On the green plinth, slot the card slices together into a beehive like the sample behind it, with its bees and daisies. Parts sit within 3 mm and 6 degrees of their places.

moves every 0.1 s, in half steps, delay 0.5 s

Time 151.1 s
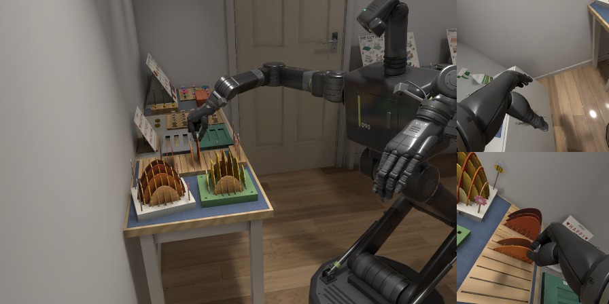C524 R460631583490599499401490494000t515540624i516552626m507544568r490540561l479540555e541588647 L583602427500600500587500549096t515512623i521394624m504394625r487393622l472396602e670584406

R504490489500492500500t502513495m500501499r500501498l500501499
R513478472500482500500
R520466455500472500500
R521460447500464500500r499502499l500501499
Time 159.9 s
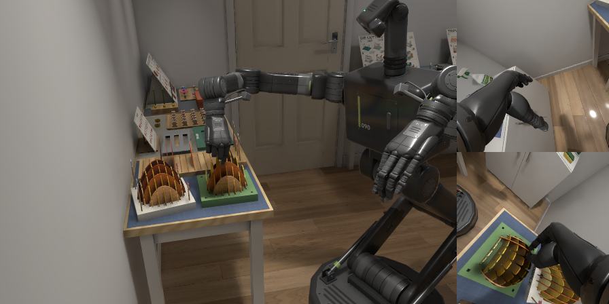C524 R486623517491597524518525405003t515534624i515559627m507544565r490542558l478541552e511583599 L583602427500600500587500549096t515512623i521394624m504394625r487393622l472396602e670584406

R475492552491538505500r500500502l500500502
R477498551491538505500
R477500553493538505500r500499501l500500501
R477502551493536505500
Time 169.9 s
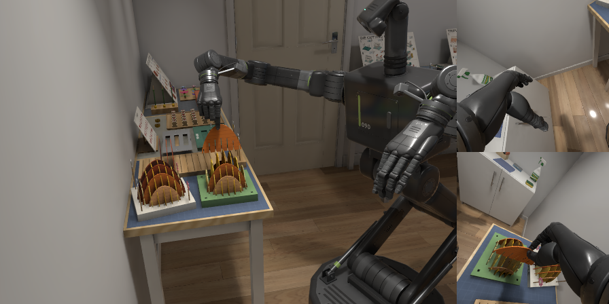C524 R483604537504599487502487401000t515540624i517552625m507545563r490542556l478542551e522582626 L583602427500600500587500549096t515512623i521394624m504394625r487393622l472396602e670584406

R502530500t503512496i502489496r500501500
R502524500
R500512500
R500504500
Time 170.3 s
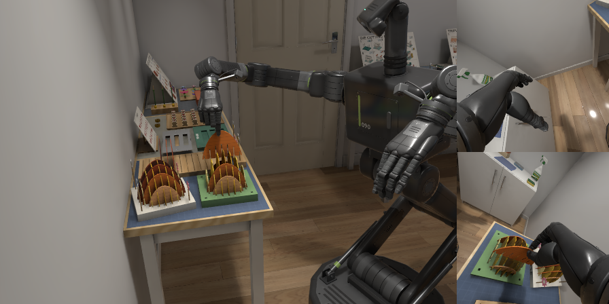C524 R483610537504599487502487401000t515540624i517552625m507545563r490542556l478542551e522584626 L583602427500600500587500549096t515512623i521394624m504394625r487393622l472396602e670584406

hold
hold
hold
hold
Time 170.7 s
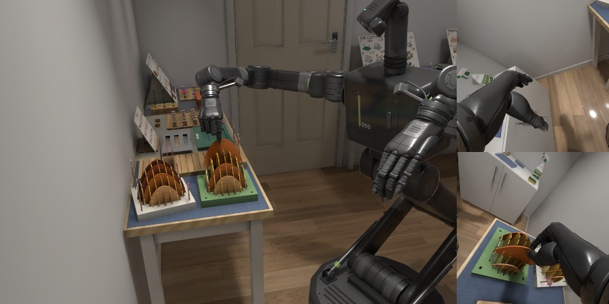C524 R483617537504599487502487401000t516541624i517553625m507545563r490543556l478542551e523586627 L583602427500600500587500549096t515512623i521394624m504394625r487393622l472396602e670584406

hold
hold
R502498502502498502500
hold
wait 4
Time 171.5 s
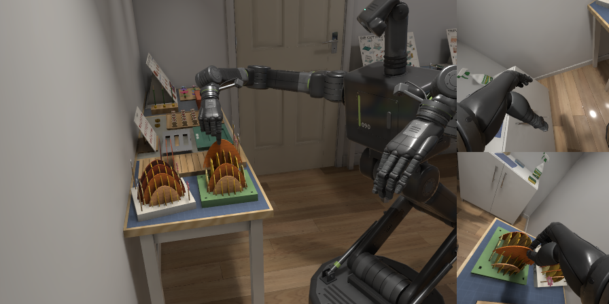C524 R483617537504599487502487401000t516541624i517553625m507545563r490543556l478542551e523587627 L583602427500600500587500549096t515512623i521394624m504394625r487393622l472396602e670584406

hold
R502500500
R502502500
R502506500
R502508502
R502510502
R502512500
R502518500
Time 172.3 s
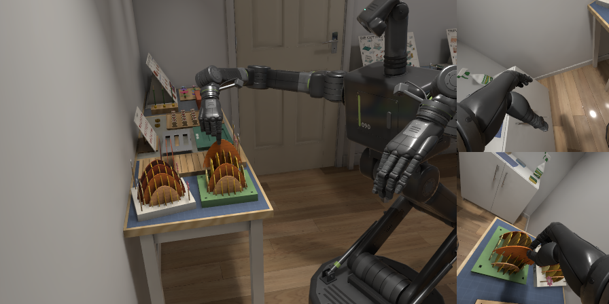C524 R483617537504599488503488401000t516541624i517553625m507545563r490543556l478542551e523586627 L583602427500600500587500549096t515512623i521394624m504394625r487393622l472396602e670584406

R502522500
R502524500
R502526500
R502528502
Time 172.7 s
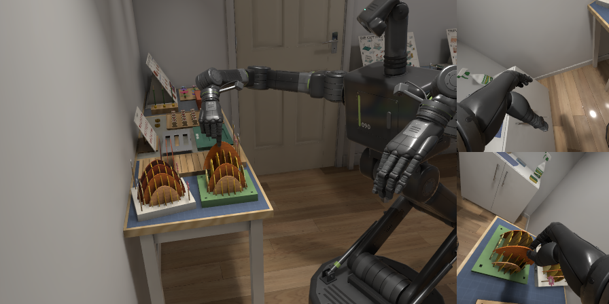C524 R483619537503599488503488401000t516541624i517553625m507545563r490543556l478542551e523587628 L583602427500600500587500549096t515512623i521394624m504394625r487393622l472396602e670584406

R502526502
R502518500
R500510500
hold
